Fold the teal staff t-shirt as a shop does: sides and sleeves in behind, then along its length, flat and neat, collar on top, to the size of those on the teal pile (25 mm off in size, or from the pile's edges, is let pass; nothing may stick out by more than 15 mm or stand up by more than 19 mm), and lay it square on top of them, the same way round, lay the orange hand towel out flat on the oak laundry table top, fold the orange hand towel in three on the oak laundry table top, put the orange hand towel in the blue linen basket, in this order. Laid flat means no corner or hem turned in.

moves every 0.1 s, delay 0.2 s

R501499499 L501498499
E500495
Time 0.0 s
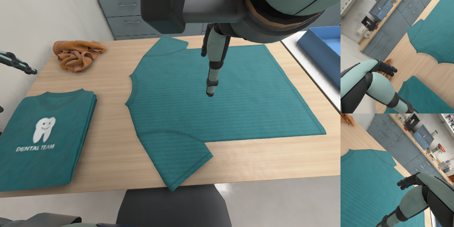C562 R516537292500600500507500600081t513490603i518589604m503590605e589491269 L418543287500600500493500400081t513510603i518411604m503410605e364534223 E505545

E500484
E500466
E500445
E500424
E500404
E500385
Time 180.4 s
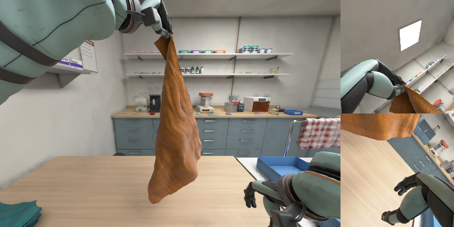C512 R553574304499600500498500600049t512509604i518570605m503570605e620528246 L497463336546535582483594470000t512465604i518456606m503453604e418516274 E500494

hold
hold
hold
hold
hold
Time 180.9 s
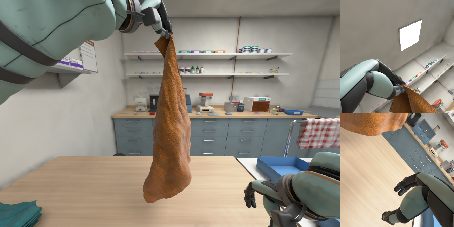C512 R553574304500600500498500600049t512509604i518570605m503570605e620528246 L497463336546535582483594470000t512465604i518456606m503453604e418516274 E500494

hold
hold
hold
hold
hold
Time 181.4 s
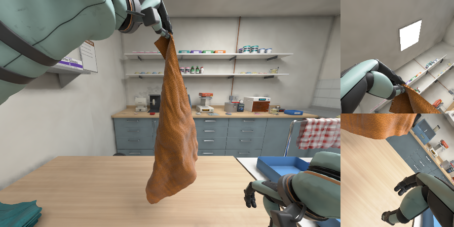C512 R553574304499600500498500600049t512509604i518570605m503570605e620528246 L497463336546535582483594470000t512465604i518456606m503453604e418516274 E500494

hold
hold
hold
hold
hold
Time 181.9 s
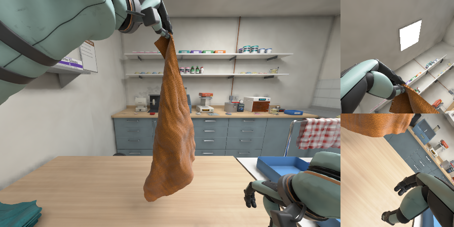C512 R553574304499600500498500600049t512509604i518570605m503570605e620528246 L497463336546535582483594470000t512465604i518456606m503453604e418516274 E500494

hold
hold
hold
hold
hold
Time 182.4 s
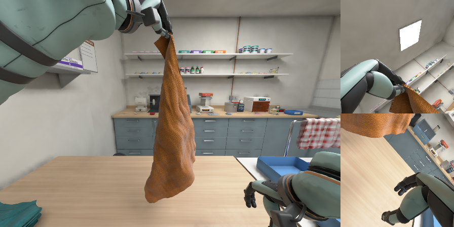C512 R553574304499600500498500600049t512509604i518570605m503570605e620528246 L497463336546535582483594470000t512465604i518456606m503453604e418516274 E500494

hold
hold
hold
hold
hold
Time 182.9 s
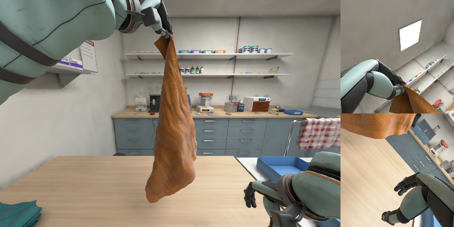C512 R553574304499600500498500600049t512509604i518570605m503570605e620528246 L497463336546535582483594470000t512465604i518456606m503453604e418516274 E500494

hold
hold
hold
hold
hold
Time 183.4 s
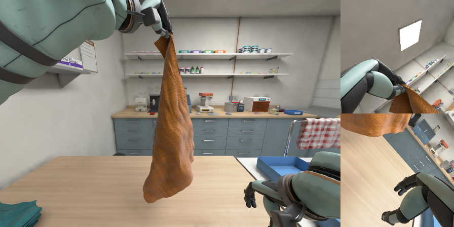C512 R553574304499600500498500600049t512509604i518570605m503570605e620528246 L497463336546535582483594470000t512465604i518456606m503453604e418516274 E500494

hold
hold
hold
hold
hold
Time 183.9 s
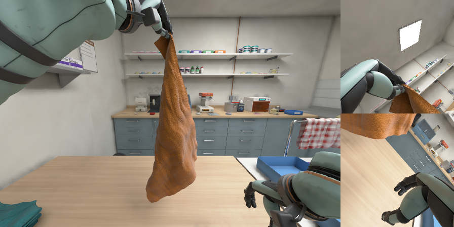C512 R553574304499600500498500600049t512509604i518570605m503570605e620528246 L497463336546535582483594470000t512465604i518456606m503453604e418516274 E500494

hold
hold
hold
R499497500500500501500t500497500i500503500m500503500 L498498498500501500500
R499496502500499503500t500492500i500508500m500508500 L497498498500503500500
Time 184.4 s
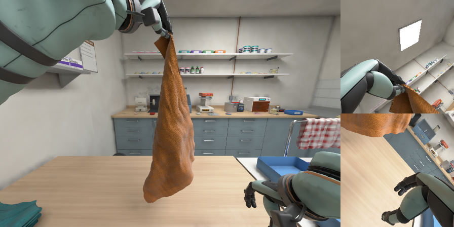C512 R553574304499600500498500600049t512509604i518570605m503570605e620528246 L497463336546535582483594470000t512465604i518456606m503453604e418516274 E500494

R500495503499498505500t500490500i500510500m500511500 L496499497501504499500
R500493504499498506500i500508500 L495499496501505499500
R499492505499497507500 L494498496501506499500
R498491506499497509500 L493499496501508499500
R498490507499497510500 L492499496501509499500
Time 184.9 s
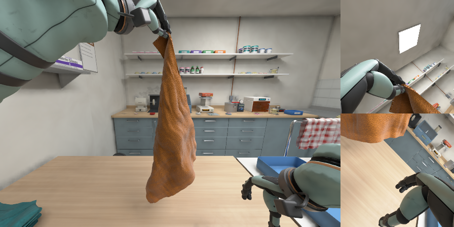C512 R552572306491600498495502600068t512499604i518580605m503580605e621529244 L496463335552534578481594472000t512465604i518456606m503453604e416518274 E500494

R498490508498496511500 L491499495501510499500
R498489509498496512500 L491499495501510499500
R498489509499496512500 L492499495501510499500
R498490508499496511500 L492499495501510499500
R497489508499496511500 L492499495501510498500
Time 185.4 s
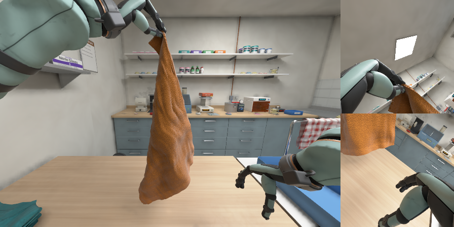C512 R551567311471596493488503599070t512498604i518581605m503581605e623531242 L492464333566532568478595477000t512465604i518456606m503453604e410521273 E500494

R496490508498496512500 L492499494501510498500
R496490508498496512500 L491499494501510499500
R496491508499496512500 L492499495501510499500
R496490507499496512500 L493499495501510499500
R496490507499496512500 L493499494501511499500
